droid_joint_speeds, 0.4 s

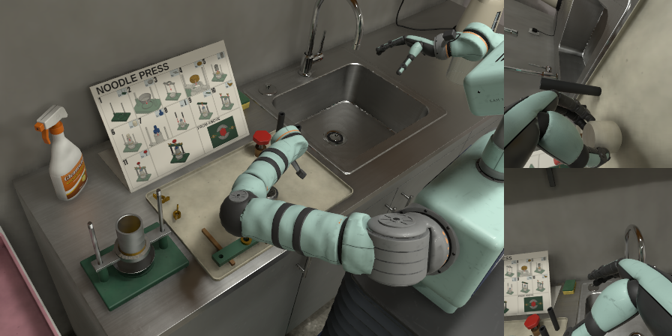R joints -15 92 36 136 -116 51 -98, 397 -274 343, 34 73 -60, 92 -40 3, 81, tips 13 -10 103, 18 89 104, 3 90 105. L joints 67 33 -73 93 58 -55 19, 515 -17 54, 41 13 -90, -30 96 0, 34, tips 13 -15 104, 18 -62 105, 4 -63 105. Torso joints 341. Base. Camera -88 760 996, 47 -53 -71, -69 -72 8

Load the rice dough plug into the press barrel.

[0.00, 0.00, 0.00, 0.00, 0.00, 0.00, 0.00, 0.00, 0.000, 0.000, 0.000, 0.000, 0.000, 0.000, 0.000, 0.000, 0.000, -0.01, 0.44, 0.16, 0.47, 0.07, -0.34, 0.43, 0.76, 0.000, 0.000, 0.000, 0.000, 0.000, 0.000, 0.000, 0.000, 0.000, 0.000, 0.000, 0.000, 0.000]
